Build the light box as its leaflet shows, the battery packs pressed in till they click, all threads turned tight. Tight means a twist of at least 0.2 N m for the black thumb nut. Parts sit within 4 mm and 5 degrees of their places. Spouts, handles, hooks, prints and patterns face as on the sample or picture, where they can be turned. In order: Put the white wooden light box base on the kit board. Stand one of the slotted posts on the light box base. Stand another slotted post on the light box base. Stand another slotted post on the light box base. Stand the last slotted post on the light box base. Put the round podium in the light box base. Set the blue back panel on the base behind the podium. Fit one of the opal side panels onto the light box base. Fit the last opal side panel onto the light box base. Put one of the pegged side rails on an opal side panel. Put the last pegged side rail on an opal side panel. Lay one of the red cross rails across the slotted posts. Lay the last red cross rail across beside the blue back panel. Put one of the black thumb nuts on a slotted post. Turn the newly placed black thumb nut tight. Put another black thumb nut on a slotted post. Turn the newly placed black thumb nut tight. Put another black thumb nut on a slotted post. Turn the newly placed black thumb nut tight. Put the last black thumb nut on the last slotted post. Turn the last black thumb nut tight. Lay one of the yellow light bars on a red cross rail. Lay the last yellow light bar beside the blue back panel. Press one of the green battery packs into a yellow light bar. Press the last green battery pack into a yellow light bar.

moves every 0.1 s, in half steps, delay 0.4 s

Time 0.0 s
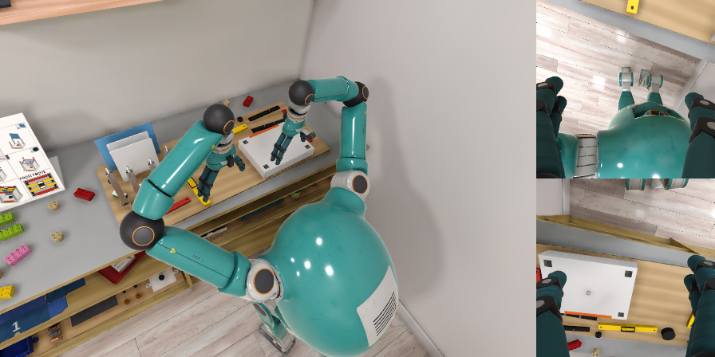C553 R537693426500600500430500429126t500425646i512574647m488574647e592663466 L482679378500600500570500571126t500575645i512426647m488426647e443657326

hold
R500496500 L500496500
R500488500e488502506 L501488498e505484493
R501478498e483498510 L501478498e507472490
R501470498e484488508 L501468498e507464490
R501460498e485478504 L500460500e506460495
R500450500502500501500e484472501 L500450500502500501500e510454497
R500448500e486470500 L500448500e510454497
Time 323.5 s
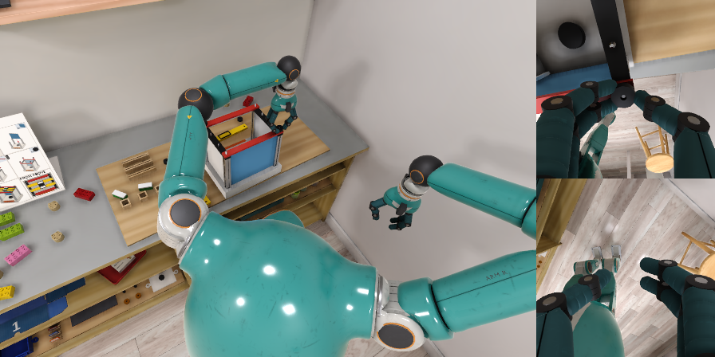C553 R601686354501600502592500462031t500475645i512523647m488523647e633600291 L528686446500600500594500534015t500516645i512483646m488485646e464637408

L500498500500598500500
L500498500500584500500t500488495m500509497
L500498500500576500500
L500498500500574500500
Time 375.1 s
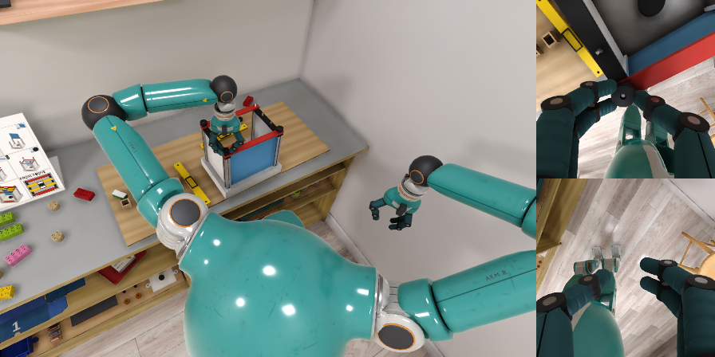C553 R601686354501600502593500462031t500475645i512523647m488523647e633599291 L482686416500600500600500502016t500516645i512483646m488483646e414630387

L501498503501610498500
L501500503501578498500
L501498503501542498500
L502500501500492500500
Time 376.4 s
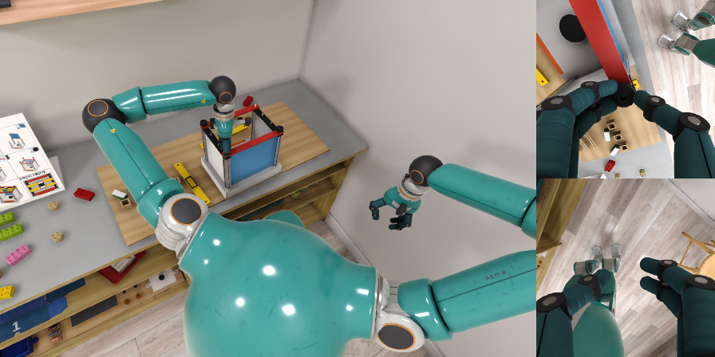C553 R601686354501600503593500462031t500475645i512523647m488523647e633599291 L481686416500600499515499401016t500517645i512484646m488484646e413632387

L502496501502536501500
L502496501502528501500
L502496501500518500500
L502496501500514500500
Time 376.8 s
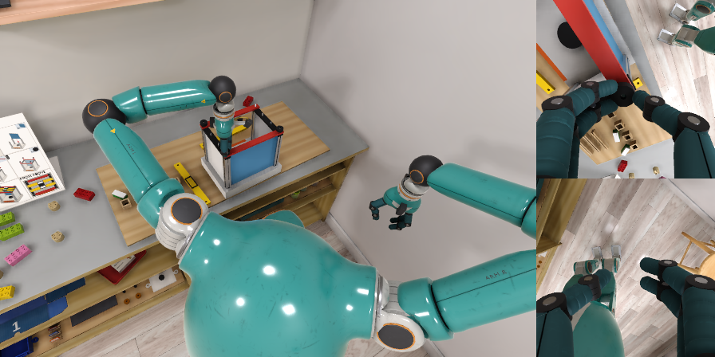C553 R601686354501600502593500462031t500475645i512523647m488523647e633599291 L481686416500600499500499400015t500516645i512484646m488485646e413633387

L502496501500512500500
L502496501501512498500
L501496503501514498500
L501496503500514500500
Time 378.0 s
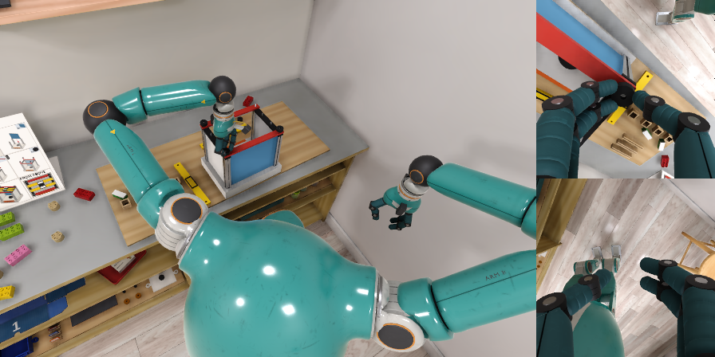C553 R601686354501600503593500462031t500475645i512523647m488523647e633599291 L481686416500600500464500407015t500516644i512484646m488485646e413633387

L503496504501514498500
L504496502500512500500e501490498
L500500500500500500500e500500500
hold
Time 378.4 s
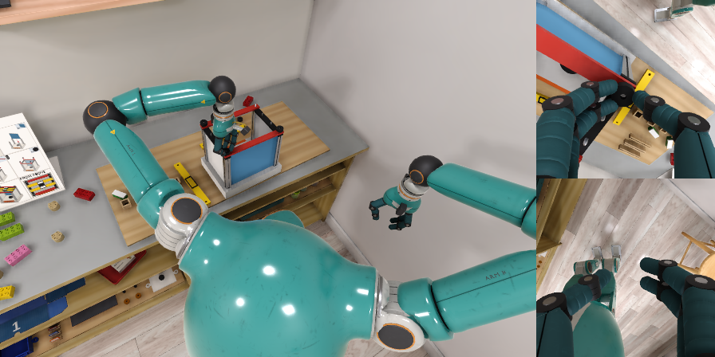C553 R601686354501600503593500462031t500475645i512523647m488523647e633599291 L481686416500600500456500410015t500516644i512484646m488485646e413634387

hold
hold
hold
L502498501500502500500
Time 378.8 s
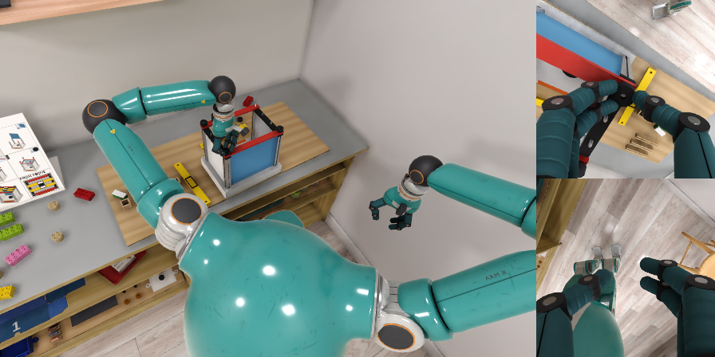C553 R601686354501600503593500462031t500475645i512523647m488523647e633599290 L481686416500600500450500413015t500516644i512484646m488485646e412633387

L500496500500512500500
L500494500500522500500
L500494500500518500500
hold
L502496501
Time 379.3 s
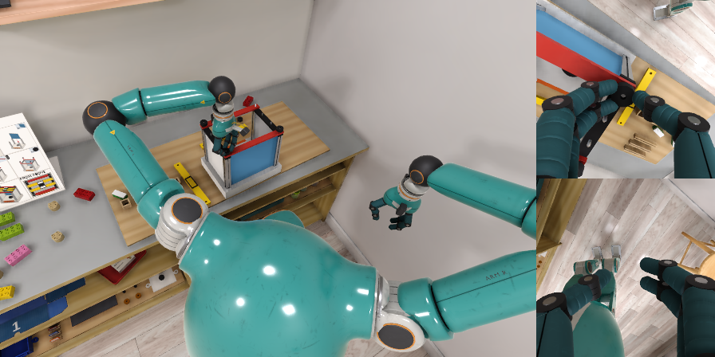C553 R601686354501600502593500462031t500475645i512523647m488523647e633599291 L481686416500600500451500413015t500516644i512484646m488485646e412634387

hold
Lt500477489i500519492m500519492
Lt500492497i500507498m500507498
L500494500t500501500i500499500m500499500
Lt500502500i500498500m500498500
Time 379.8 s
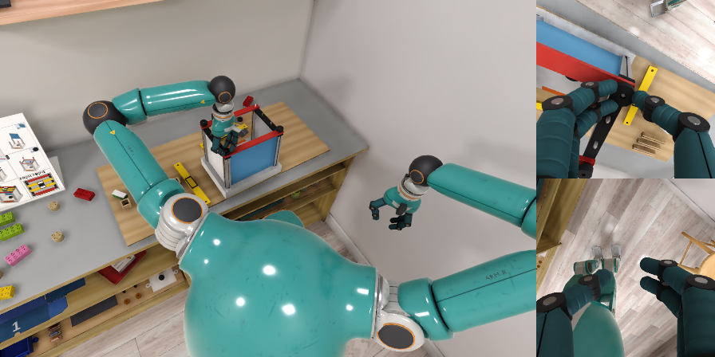C553 R601686354501600502593500462031t500475645i512523647m488523647e633599290 L481685416500600500443500418015t500516644i512483646m488484646e412634387

Lt500502500i500497500m500497500
Lt500503499i500496499m500496499
Lt500505500i500496500m500495500
hold
Lt500503501
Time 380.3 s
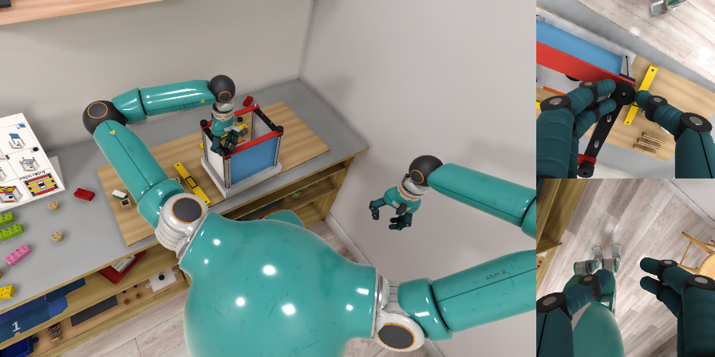C553 R601686354501600503592500462031t500475645i512523647m488523647e633599290 L481685416500600500443500418020t500519645i512481647m488482647e412634387

L500490500t500509501i500492500m500492500
L500474500t500515501i500485500m500485500
L500466500
L500468500
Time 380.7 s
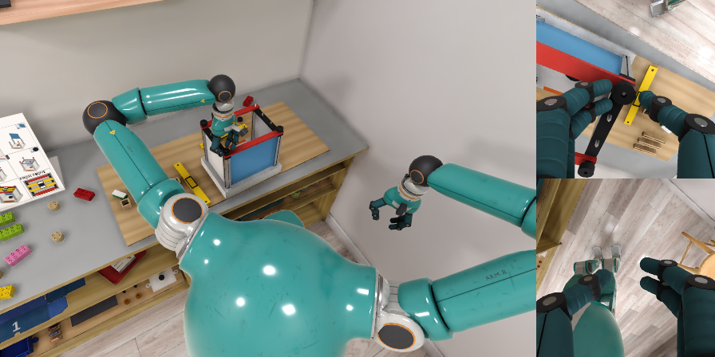C553 R601686354500600502592500462031t500475645i512523647m488523647e633599291 L481685416500600500443500418028t500523645i512478647m488478647e412634387

L500478500
hold
hold
L500500500
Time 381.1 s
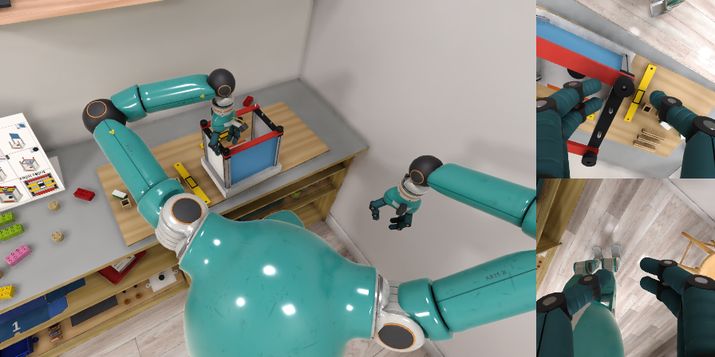C553 R601686354501600502593500462031t500475645i512523647m488523647e633599291 L481680416500600500443500418054t500537646i512465647m488465647e413633387

hold
B503501498
B513505492
B527511484
B540516477
B550519471
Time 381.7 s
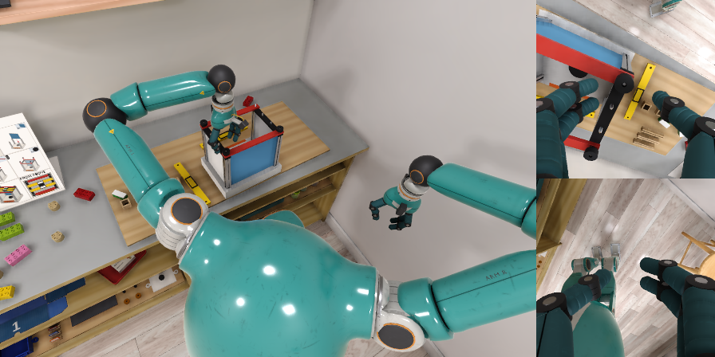C553 R601686354501600502593500462031t500475645i512523647m488523647e633599291 L481678416500600500443500418058t500538646i512463647m488463647e413632387

B555520468
B555520468
B550519470
B542516475
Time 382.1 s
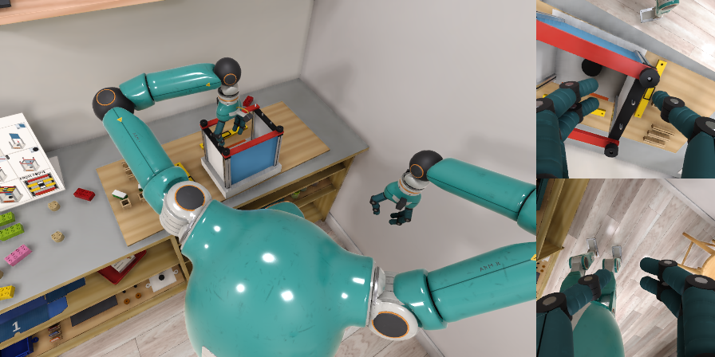C553 R603686360501600503591501458031t500475645i512523647m488523647e632599296 L485677427500600501439500421058t500538646i512463647m488463647e416632402

B530511482
B516506490
hold
hold
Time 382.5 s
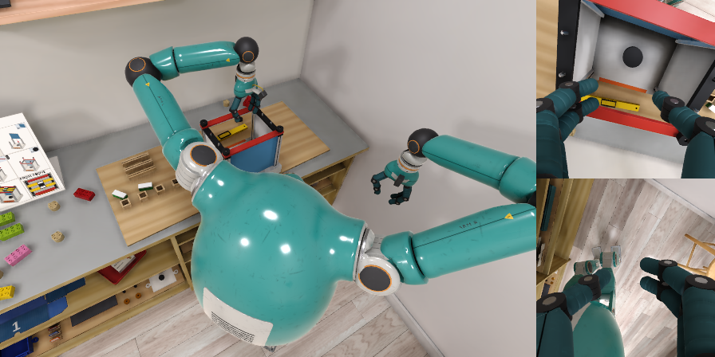C553 R608686378501600502587500450031t500475645i512523647m488523647e631599311 L497678456500600500432500427058t500538646i512463647m488463647e426632436

hold
hold
hold
hold
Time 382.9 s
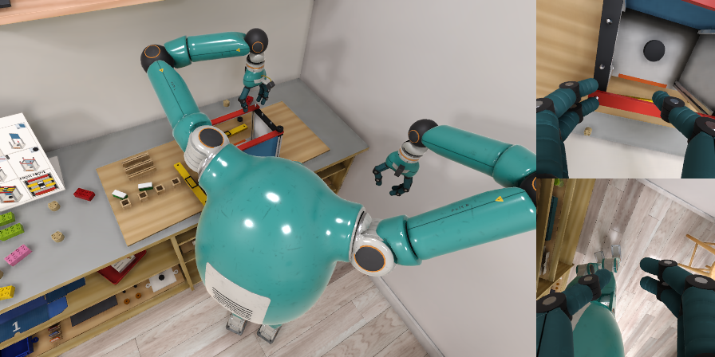C553 R610686384501600502585500447031t500475645i512523647m488523647e631599316 L503678466500600500429500429058t500538646i512463647m488463647e431632449

hold
hold
hold
hold
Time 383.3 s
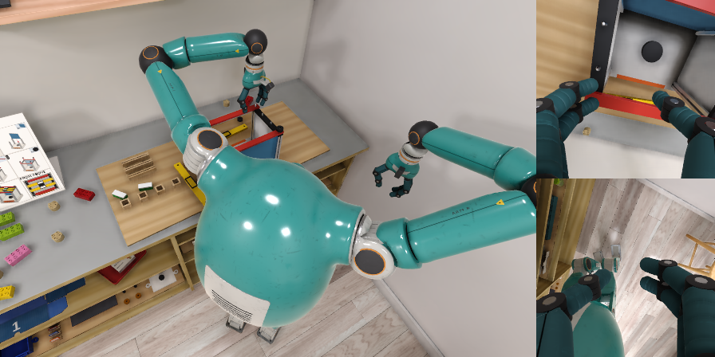C553 R610686383501600502585500447031t500475645i512523647m488523647e630599315 L502678465500600500430500429058t500538646i512463647m488463647e430632448

L498492506500488500500
L496486513500474500500
L495488524500460500500
L493494531500448500500
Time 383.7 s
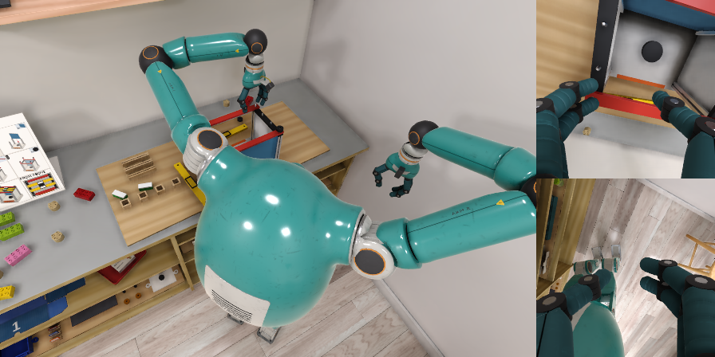C553 R610686383501600502585500447031t500475645i512523647m488523647e630599315 L502677465500600500430500429058t500538646i512463647m488463647e430632448

L491498537500440500500
L490500541502436501500
L489502545502436501500
L489504545500436500500
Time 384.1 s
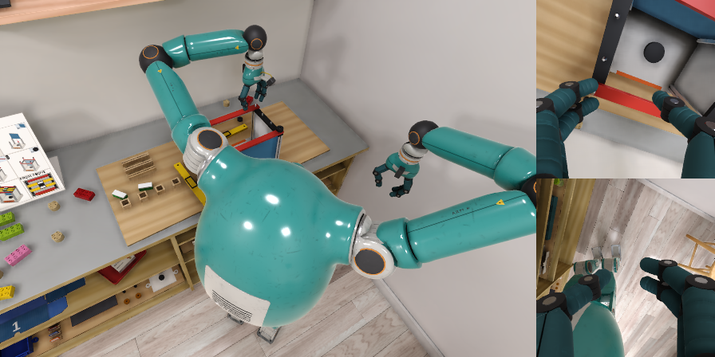C553 R610686383501600502585500447031t500475645i512523647m488523647e630599316 L501675467500600500443500418058t500538646i512463647m488463647e431631448

L488508547500436500500
L488510547500436500500e507498504
L490512547500436500500e509498505
L490514549502436501500
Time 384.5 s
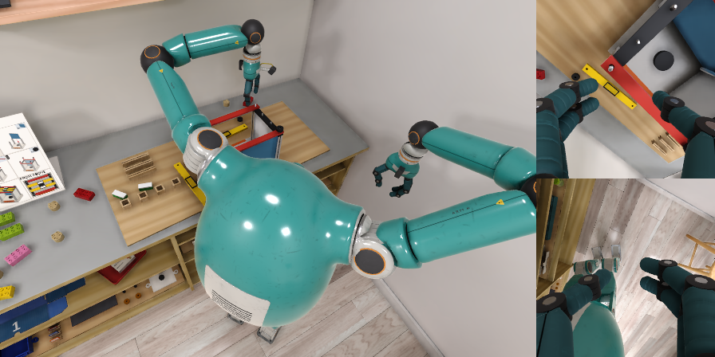C553 R610686383501600502585500447031t500475645i512523647m488523647e631599316 L499675476500600500485500401058t500538646i512463647m488463647e431632449

L488518548502436501500
L488524548500436500500
L488526547500436500500
L488528547502436501500
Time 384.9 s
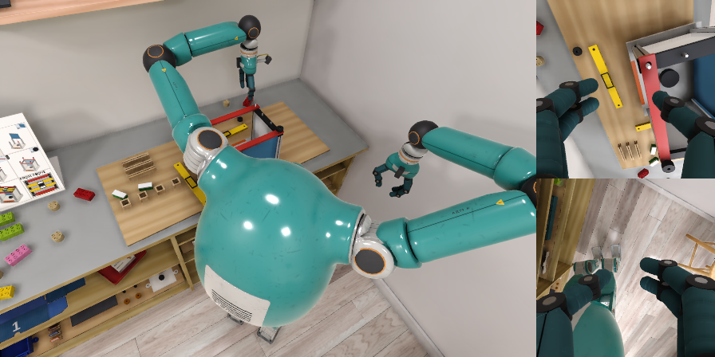C553 R610686383501600502585500447031t500475645i512523647m488523647e631599316 L497677486500600500533500406058t500538646i512463647m488463647e433632450

L488532548502436501500
L488536548500436500500
L488542547500436500500
L491550545502436501500
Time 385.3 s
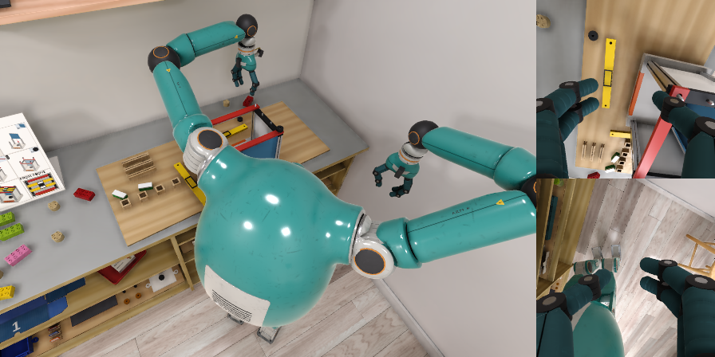C553 R610686383501600502585500447031t500475645i512523647m488523647e631599316 L494682496500600500573500431058t500538646i512463647m488463647e436634452

L489558545502434501500
L489566545502434499500e521522513
L489578543501436498500e523528513
L490590541500438500500
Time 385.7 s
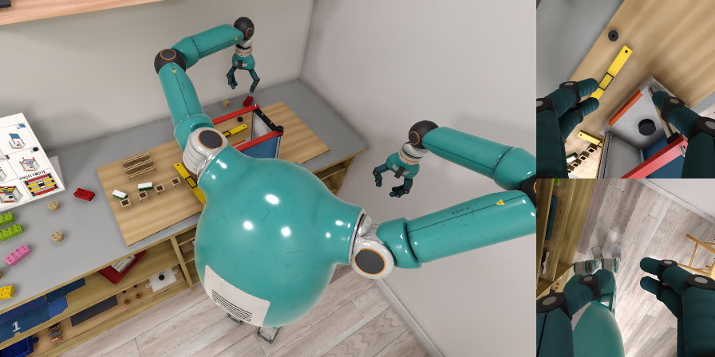C553 R610686383501600502585500447031t500475645i512523647m488523647e631599316 L492690507500600499596500473058t500538646i512463647m488463647e439638454

L492606533500444500500
L494602525502452501500
L495592515502468501500
L498576508502484501500
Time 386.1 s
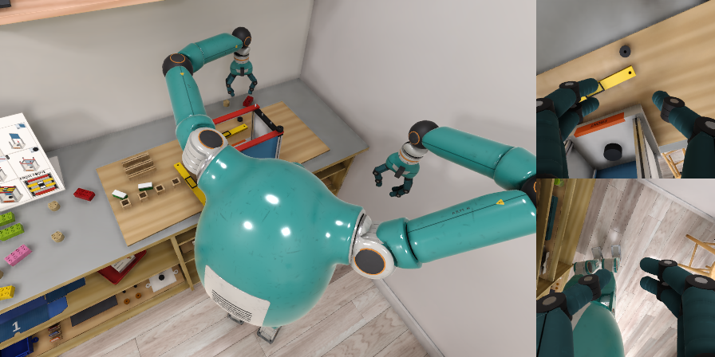C553 R610686383501600503585501447031t500475645i512523647m488523647e630599315 L489703516501600500598499521058t500538646i512463647m488463647e444643457

L499552504
L499534502500498500500
L500516500
L502506501
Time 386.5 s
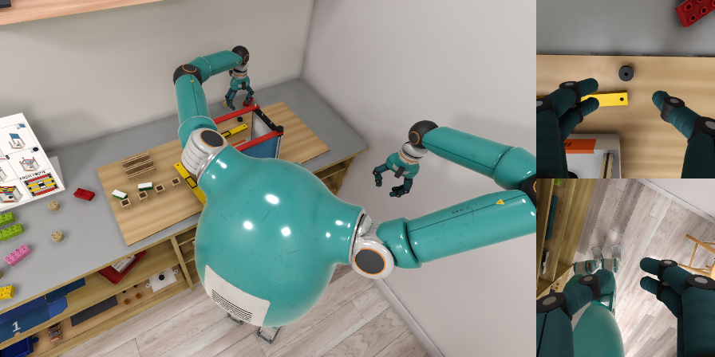C553 R610686383501600502585500447031t500475645i512523647m488523647e630599316 L488723522500600500586500551058t500538646i512463647m488463647e449654459

hold
hold
L503514497t500495500i500504500m500504500
L506530495i500505500m500505500
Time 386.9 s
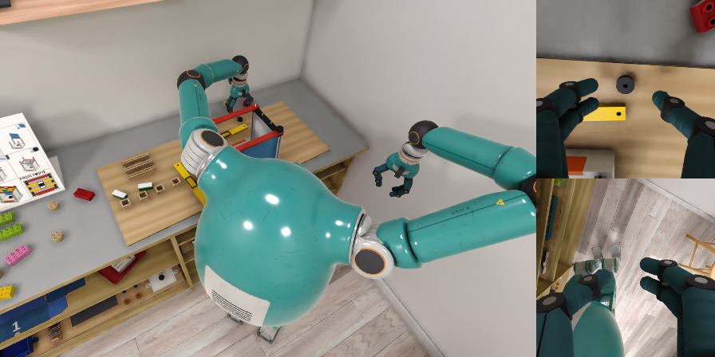C553 R610686383501600502585500447031t500475645i512523647m488523647e630599316 L488734522500600500583500556058t500538646i512463647m488463647e451658460

L506538495t500495500i500505500m500505500
L503534497t500494500i500505500m500505500
L501528498t500495500i500505500m500505500
L500524500i500505500m500505500
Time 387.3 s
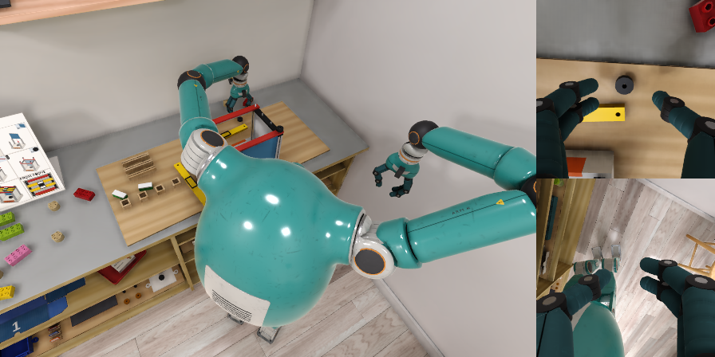C553 R610686383501600502585500447031t500475645i512523647m488523647e630599316 L488735522500600500583500555057t500538646i512463647m488463647e451659460

L500514500t500490497i500508498m500508498
Lt500499500i500502500m500502500
L500500500
Lt500504501
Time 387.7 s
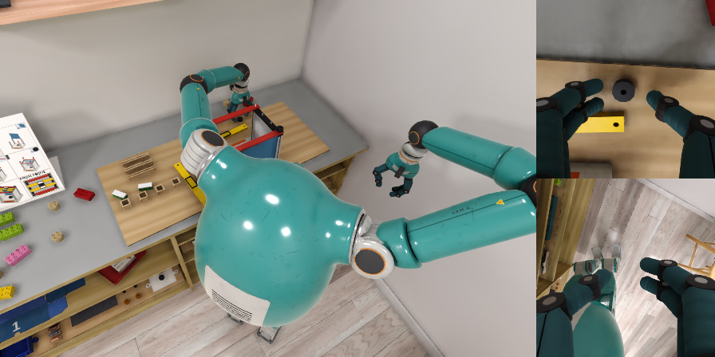C553 R610686383501600502585500447031t500475645i512523647m488523647e630599316 L489742522500600500583500555045t500531646i512469647m488469647e453663460

Lt500496500i500503500m500503500
Lt500488500i500512500m500512500
Lt500488500
Lt500498500i500502500m500502500
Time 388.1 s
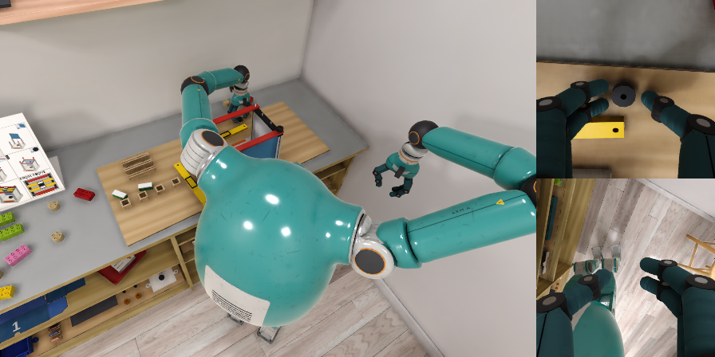C553 R610686383501600502585500447031t500475645i512523647m488523647e630599316 L489744522500600500583500555036t500527645i512473646m488473646e453664460

Lt500493497i500505498m500505498
Lt500487495i500508497m500509497
Lt500484493i500512496m500512496
Lt500486494
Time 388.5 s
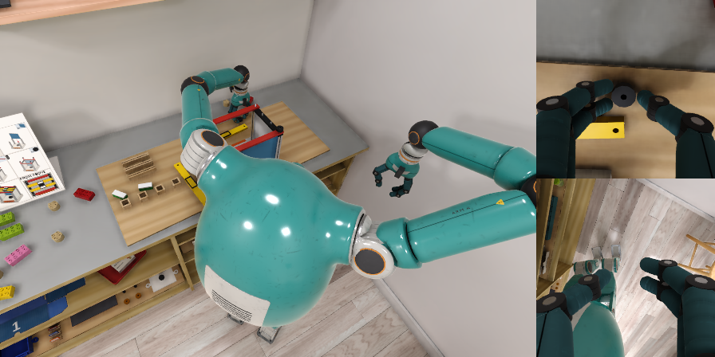C553 R610686383501600502585500447031t500475645i512523647m488523647e630599316 L489744522500600500583500555021t500519646i512481647m488481647e453664460

Lt500486494i500512496m500513496
hold
hold
L500478500
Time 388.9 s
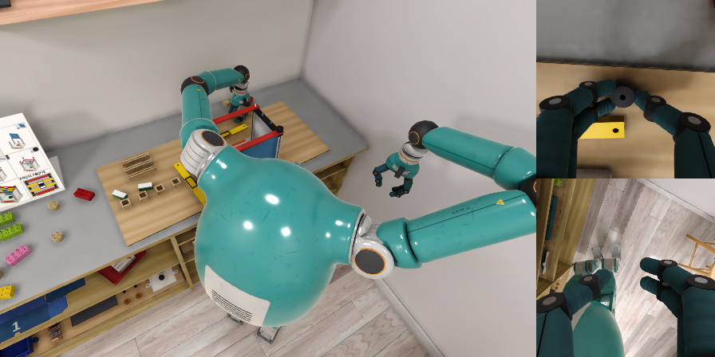C553 R610686383501600502585500447031t500475645i512523647m488523647e630599316 L489744522500600500583500555018t500517645i512482646m488482646e453664460

L500454500
L502430501
L503416497500498500500
L506396493500488500500
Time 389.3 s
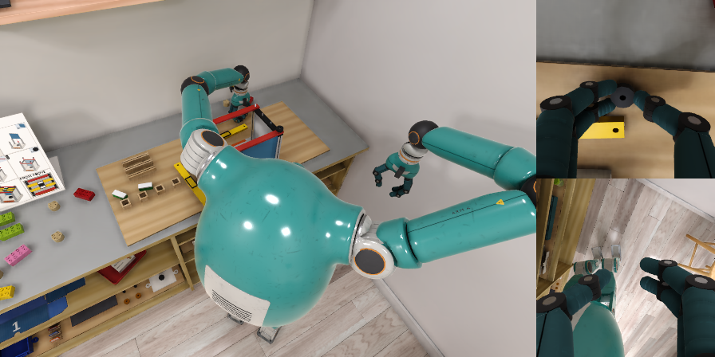C553 R610686383501600502585500447031t500475645i512523647m488523647e630599316 L489744522500600500583500555017t500516644i512483646m488482646e453664460

L508384488498478499500
L513380479498470499500
L515384469499462502500
L521390458499452502500
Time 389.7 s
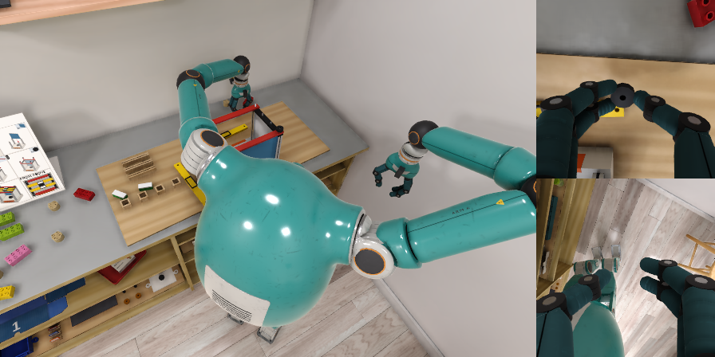C553 R610686383501600502585500447031t500475645i512523647m488523647e630599316 L489730521500600500583500556017t500516644i512483646m488482646e450657460

L524398449498444499500e483444487
L528412442498438499500
L529430438500436500500
L529444438500436500500
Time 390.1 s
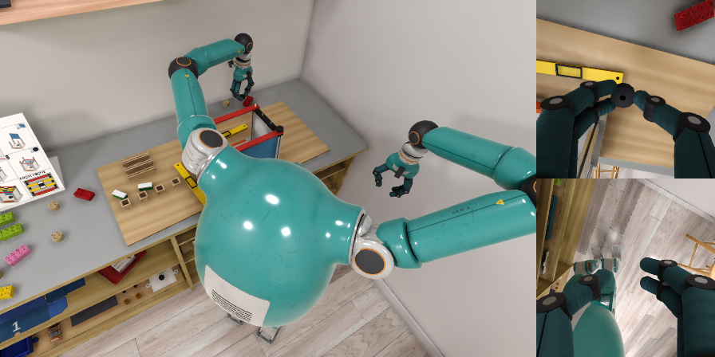C553 R610686383501600502585500447031t500475645i512523647m488523647e630599316 L492705517500600500569500572017t500516644i512483646m488482646e446644458

L527456437498436499500
L529468438498436499500
L528478440498436499500
L528488442498438499500
